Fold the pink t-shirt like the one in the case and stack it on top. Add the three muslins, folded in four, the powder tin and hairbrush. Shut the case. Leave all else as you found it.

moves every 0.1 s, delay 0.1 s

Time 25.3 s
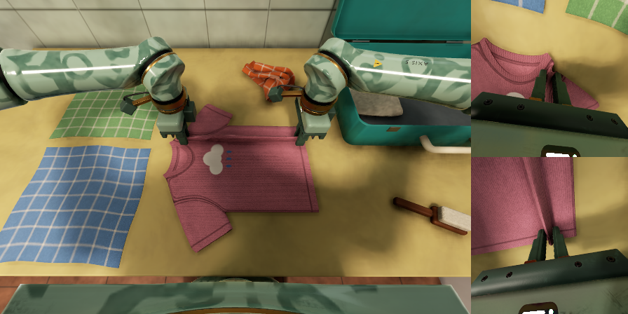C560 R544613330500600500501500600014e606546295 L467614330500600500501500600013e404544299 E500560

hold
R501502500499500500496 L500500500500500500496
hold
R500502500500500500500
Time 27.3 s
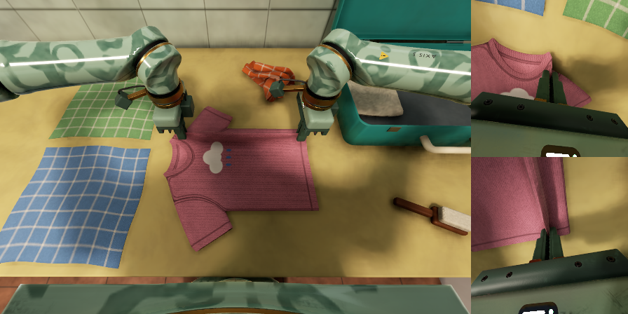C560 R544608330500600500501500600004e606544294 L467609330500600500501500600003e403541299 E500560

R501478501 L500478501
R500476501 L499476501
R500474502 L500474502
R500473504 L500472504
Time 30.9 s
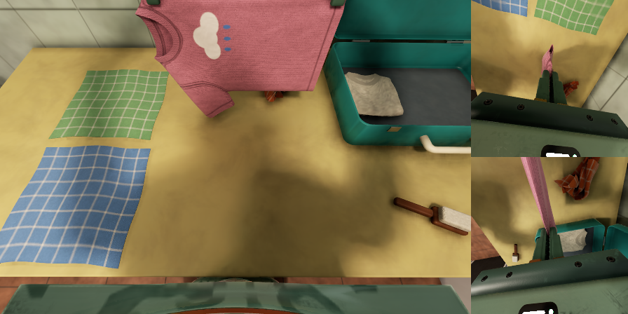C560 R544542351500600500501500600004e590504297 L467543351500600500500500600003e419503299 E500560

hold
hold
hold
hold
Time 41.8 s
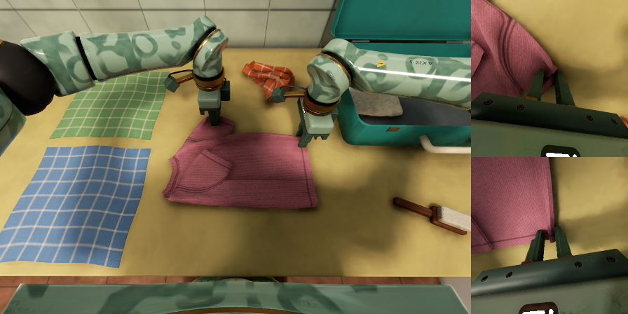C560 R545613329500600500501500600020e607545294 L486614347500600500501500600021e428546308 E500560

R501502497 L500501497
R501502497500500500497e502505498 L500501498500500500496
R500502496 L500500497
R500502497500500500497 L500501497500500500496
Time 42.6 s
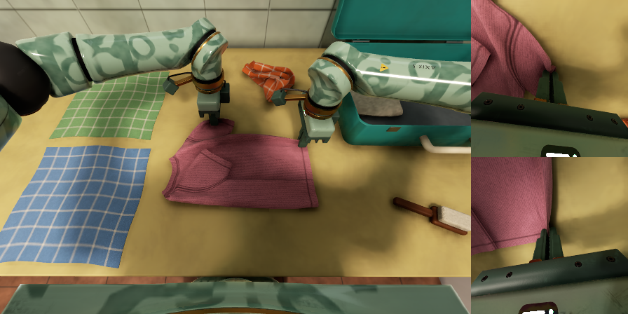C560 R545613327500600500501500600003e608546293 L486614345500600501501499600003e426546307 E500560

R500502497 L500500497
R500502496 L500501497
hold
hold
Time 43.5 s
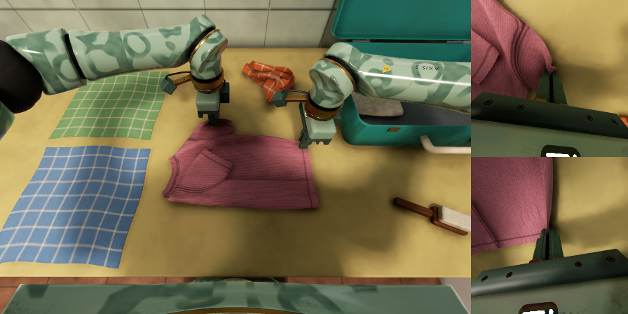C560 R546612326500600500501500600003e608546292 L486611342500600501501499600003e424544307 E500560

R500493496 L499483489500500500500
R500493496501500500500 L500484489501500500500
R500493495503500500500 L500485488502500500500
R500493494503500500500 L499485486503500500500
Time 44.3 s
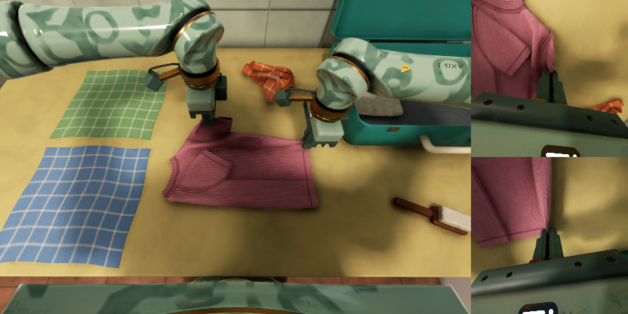C560 R545606321500600507501493600003e612543290 L486596331500600507501493600003e416535305 E500560

R500494493505500500500 L499491483504500500500
R500495492506500500500 L499492483506500501500
R500495492507500500500 L500493482507500501500
R500496493507500500500 L500494482507500500500
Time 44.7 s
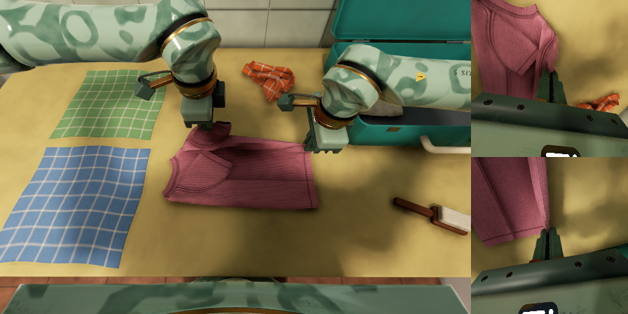C560 R545604319500599513501487599003e614542289 L485593324500599514501486599003e415533305 E500560

R500497494507500500500 L499496482507500500500
R500498495507500500500 L499498482507500500500
R500499496507500500500 L499501483506500500500
R500501496507500500500 L499505484506500500500
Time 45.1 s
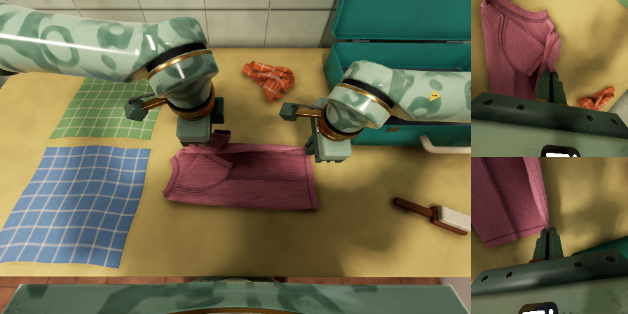C560 R545602316500597525501475597003e616542287 L485591315500597526501474597003e414531304 E500560

R500504496506500500500 L499509484506500500500
R500505497506500500500 L500511484506500500495e505509502
R500505497507500500500 L500513485506500500500e507509503
R500505497507500500500 L500514486506500500500e510501504
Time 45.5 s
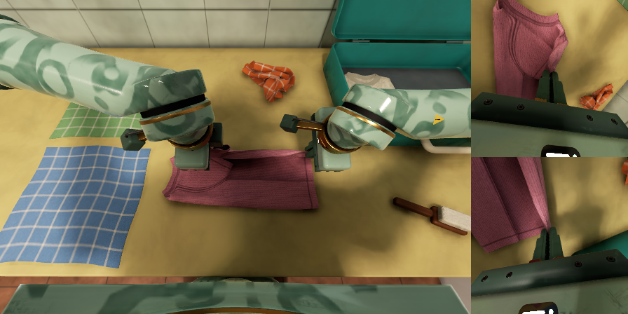C560 R545604315500594535501465594003e616544286 L485595309500594535501465594002e416534305 E500560

R500505498506500500500e499495502 L500514487506500500500e513495504
R499505498505499500500e495484506 L500514488505500500500e515493504
R497506497505499500500e489471513 L499514489505500500500e517494504
R497506498505500501500e479456519 L499515489505500500500e520493504
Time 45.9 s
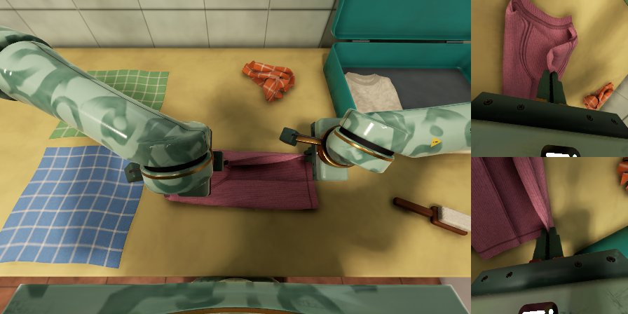C560 R545607314500590543500457590003e614537289 L485602303500590543501457590002e422531307 E500560

R492507497505499502500e455434528 L500517490505500500500e526489505
R501506498504500500500e435420526 L500516491505500500500e532482504
R511503500502502497500e454445511 L499509495e522486502
R509499500e484481501 Le507494500
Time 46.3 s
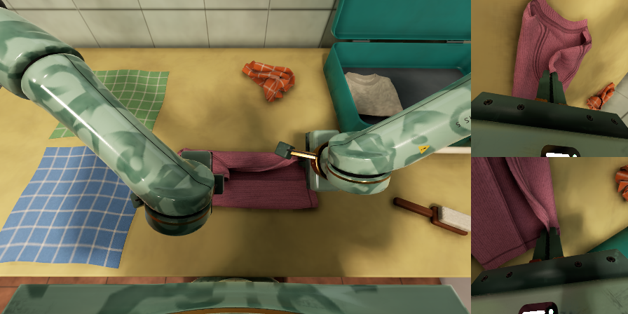C560 R543610313498587550500450587003e597514298 L485608300500587550501450587002e432527308 E500560

Re497495500
R500500500499501500500
hold
hold
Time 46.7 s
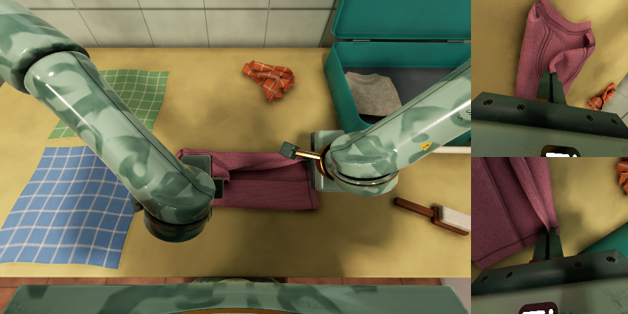C560 R545609313501587550501450587003e592508298 L485608299500587550501450587002e434525308 E500560

L500500499
hold
Le510488498
Le517477497
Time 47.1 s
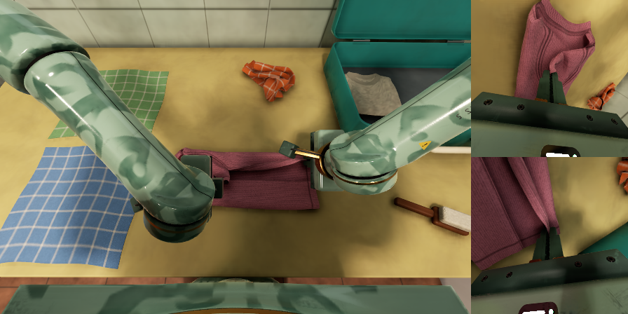C560 R545610314501587550501450587003e593509298 L485609299500587550501450587002e436523308 E500560

Le519474496
R500499498500500500517 L500499498499500500518e517479495
R500498495499500500500e506502498 L499498495498500500500e510486496
R500497493496500500516e511502496 L499497493497500500520e501492498
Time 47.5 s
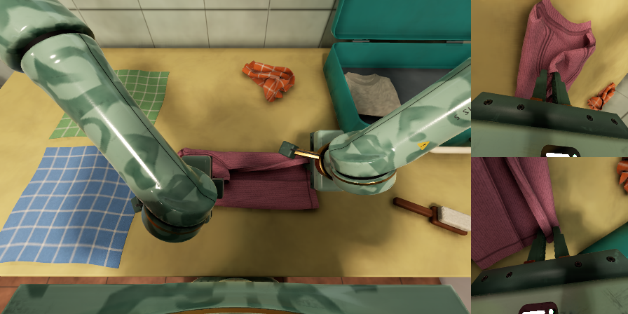C560 R545610313501587549501451587020e593509298 L485609298501587549501451587020e442514307 E500560

R501495495494500500500e512498493 L499495494495500500500e493494498
R500490497492500500500e514493490 L499490496493500500500e484492497
R500483497490500500500 L497484497491500501500
R501480497490501500503e520491485 L496481496491501501503
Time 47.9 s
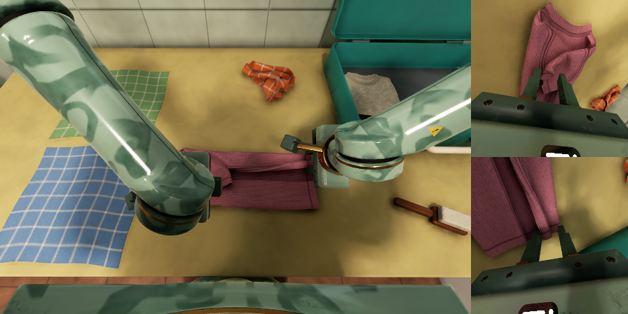C560 R546605311501592538501462592031e599506294 L484604296500592540501460592031e436510305 E500560

R501480497490502501500e520500486 L496480497491502500500
R502482498490505501500e519500488 L496480498492505501500
R502483498492511502500e515504491 L495482498494509502500
R502485500494515502503e511505494 L494484499495513503503
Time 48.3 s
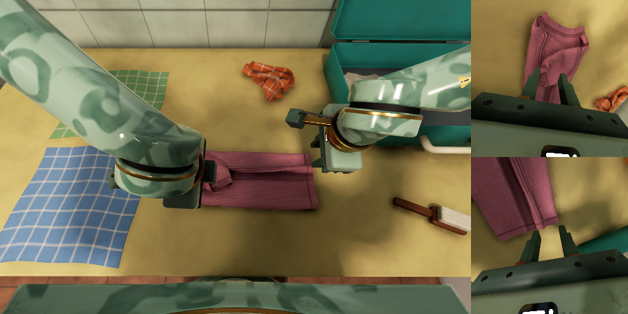C560 R546597310501597524510476596034e607506288 L482596295501596528509472595034e425504302 E500560

R504486502495516502500 L494482500496514503500
R505487502494516502500 L493483500496514503500
R505486504494516502500 L492483501495514503500
R506487505495516502504 L491483501495514504504
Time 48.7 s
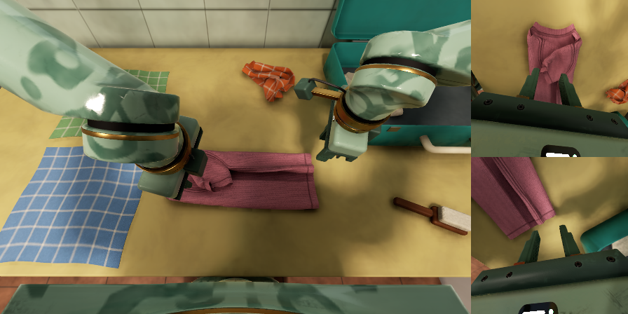C560 R548590311503599515535485593037e610506286 L479588295503598521531479593037e417497296 E500560

R506488505495516502500 L490484501496514504500
R507489506495516502500 L490484502496514503500
R507489508495516502500 L489484502495514503500
R508490508494516502503 L488485502495514503503
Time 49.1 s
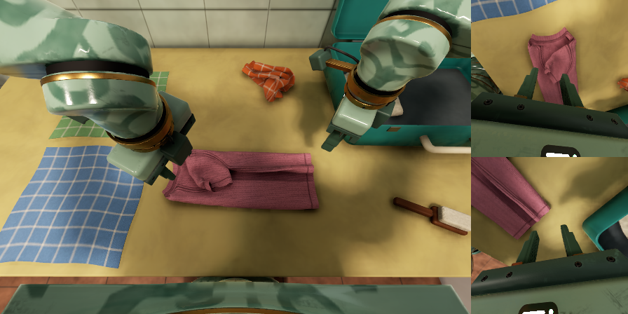C560 R551585314501600507557494582041e613506283 L474581296502599514551487585041e409493290 E500560

R509491508494516502500 L488485503496515503500
R507493507496513501500 L490488503496512503500
R503496503498507500500 L495494501
R500499501500502500500
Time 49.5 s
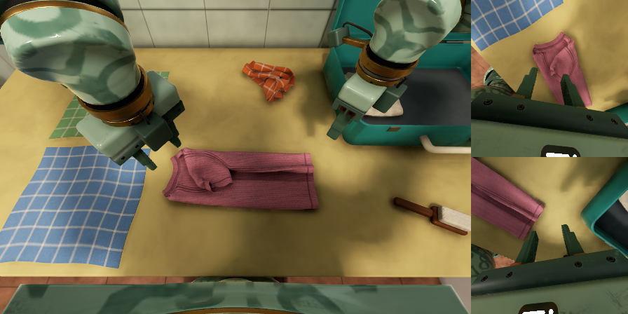C560 R554582317500600499572500570044e614506282 L471576297501600508565493576044e404492286 E500560

R500500500
hold
R499501501499503499500 L508501499500504501500
R497505505497510499500 L526503496500511501500
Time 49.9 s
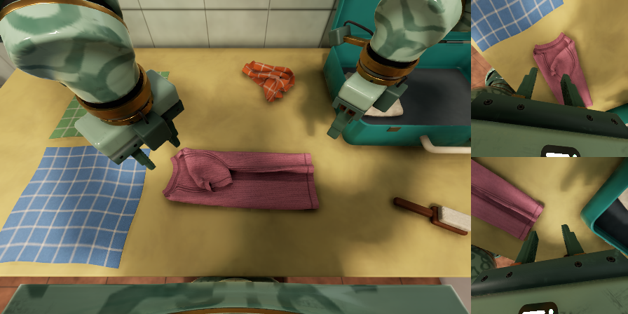C560 R554583317500600499573500569044e614506283 L472576297500600508567494574044e406492287 E500560

R496508508496516499497 L540505494500515501497e542496519
R496509508496517499500 L543506493499517501500e546497517
R495508506497517499500 L542506493499518501500e544501515
R494508505496517498500 L540507493500517501500
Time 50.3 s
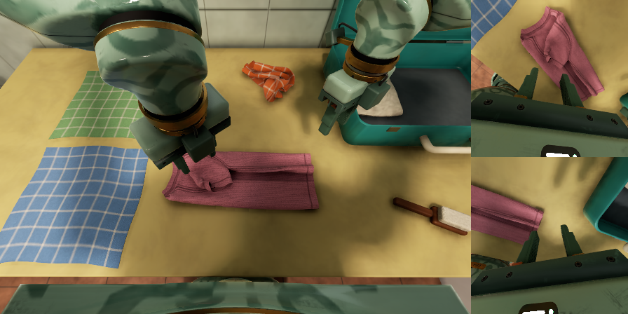C560 R552586320501600493586503551041e610508287 L488579295500600508581496558041e421491293 E500560

R495508504496517498500 L539507494500517500500
R495508502496517499500 L538508494499518500500
R495507501497516499500 L536509494499517501500
R495508500497514499500 L535509495500514500500
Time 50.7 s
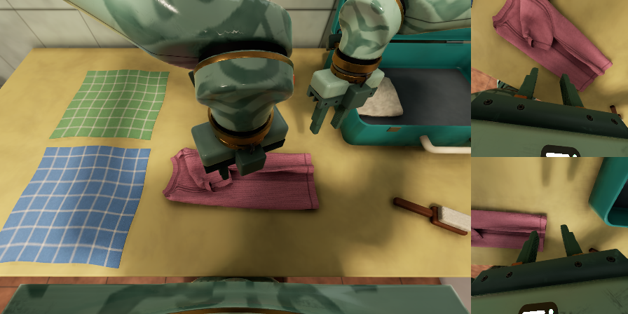C560 R550590322501599486596503526041e606511291 L505582293499600507594498535041e440493298 E500560

R495508499498510499500 L533509496500511500500
R495507498500506499500 L532510497500509500500
R496507497501504500500 L531511497500507499500
R496507496500504500500 L530512496500506499500
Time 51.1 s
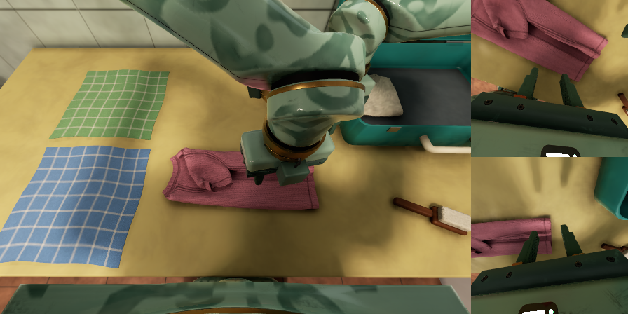C560 R548594322500599485599502512041e605514293 L519587291499600507598499519041e455498299 E500560

R496507495500504499500 L529513497500506500500
R496507494500504499500 L528514497501506500500
R496507492500504500500 L527514497501506500500
R496507491500504500500e499501501 L526515497500506500500
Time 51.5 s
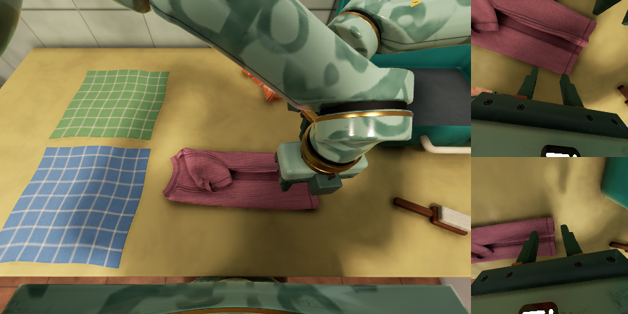C560 R546598319500599484600501505041e604516294 L534594290499600507600500508041e471505298 E500560

R496507490500504499500 L525516498500506499500
R496506489500504499500 L523516499500506499500e518521498
R497505491500503500500 L518513499500505500500e511529503
R498503495 L509506499e503520504
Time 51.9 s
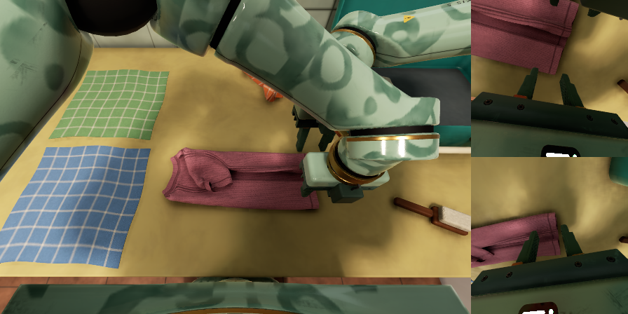C560 R544600315500599484600500500041e604516295 L543600289500600506600500500041e478512296 E500560

hold
L499500500
hold
hold
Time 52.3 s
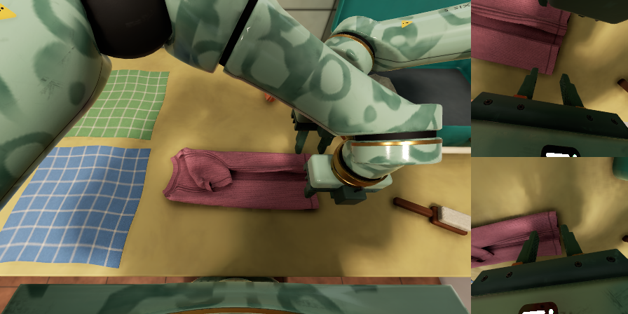C560 R544601315499599484600500499041e604517295 L544601289500600507600500499041e479517297 E500560

R498507500 L497508500
R495515499 L493516500e495514506
R495517500 L493517500e494519507
R496515500 L495515500e495515505
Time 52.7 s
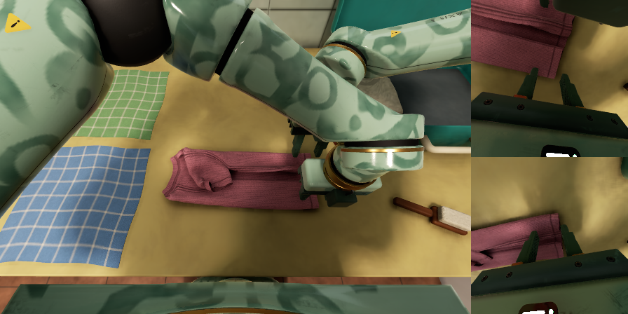C560 R543606315500599484600500499041e602520296 L542607289500600507600500499041e478522299 E500560

R497511499 L497512499
R499508499 L499510499
R500507499 L499508499
R500506500 L500506500e498509502
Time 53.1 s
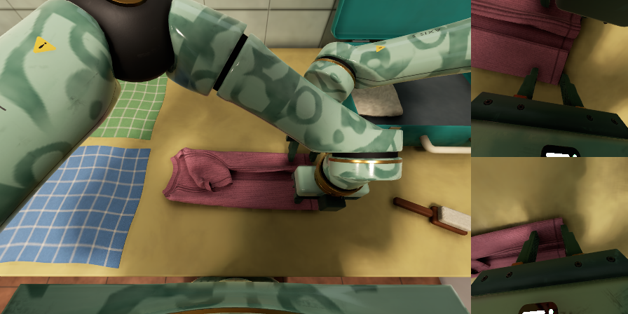C560 R542611315500599484600500499041e601523298 L541612289500600507600500499041e478526300 E500560

R499504500500500500497 L500504500500500499497e497512503
R499503500500500500509 L500503500500500499509e498508502
Le500503500
R501501499
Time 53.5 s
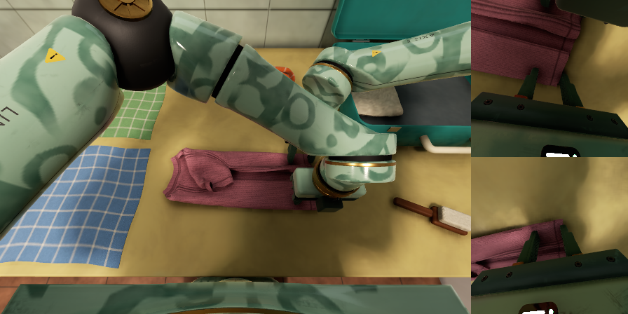C560 R542612315500599484600500499040e600524298 L541613290501600507600499499040e477529301 E500560

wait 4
R500502499
hold
hold
R499502499500500499495 L499501499500500501495
R499502499500500499490 L498501499500500501490
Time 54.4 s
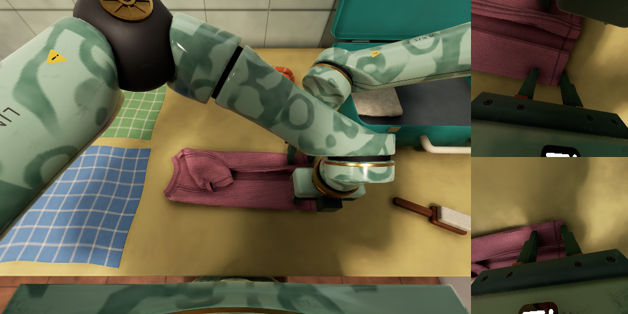C560 R542612315500599484600500499040e600524298 L541613290500600507600500499040e477529301 E500560

R498502499 L497501500
R498502499500500500496 L497501500500500500496
R498502499 L497501500
R498502499500500500496 L498501500500500500496
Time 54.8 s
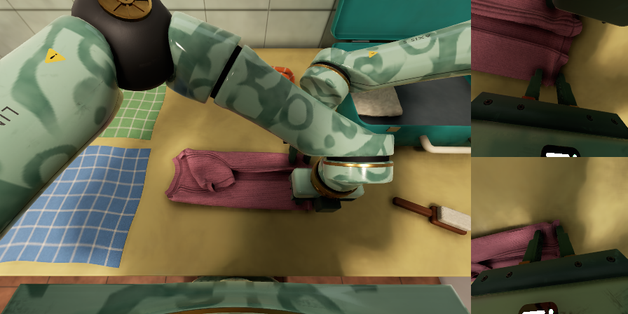C560 R541612315500599485600500499026e600524299 L540613289500600507600500499026e476529301 E500560

R498502500 L498501500
R498502500500500500495 L497501500500500500495
R498502499
R498502499499500500496 L498501500500500500495
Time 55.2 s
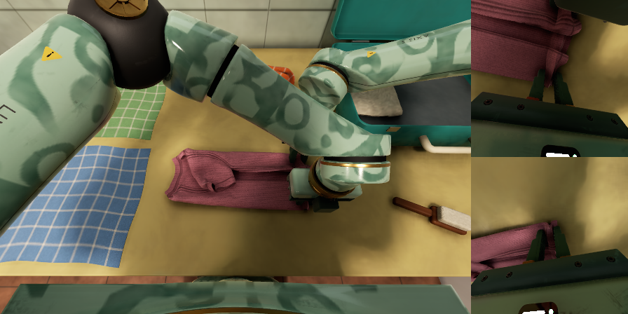C560 R540612315500599485600500499017e599524299 L539613289500600507600500499017e475529302 E500560

R497502499 L497501500
R497502499500500500496 L497501501501500500497
L497501501
R498502499500500500497 L498501500500500500497
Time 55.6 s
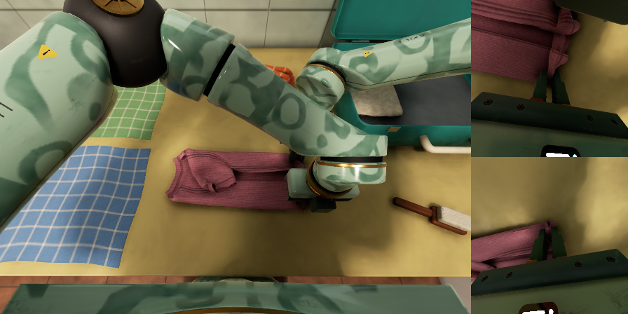C560 R539612315500599485600500499010e598524300 L538613290500600507600500499010e475528302 E500560

L498501500
R498502500 L498501500
R497502500 L497501499
hold
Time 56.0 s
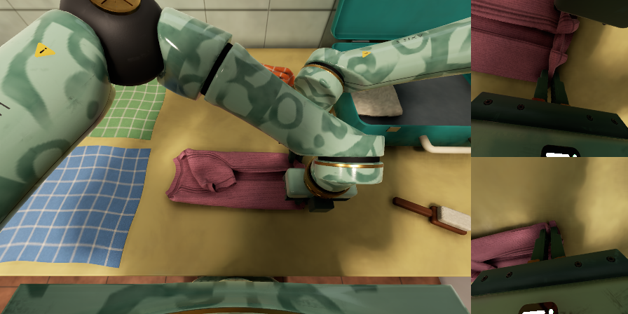C560 R538612315500599485600500499007e597524300 L538613290501600507600499499007e474528302 E500560

R499502499 L498501500
hold
hold
R495494499 L495492500
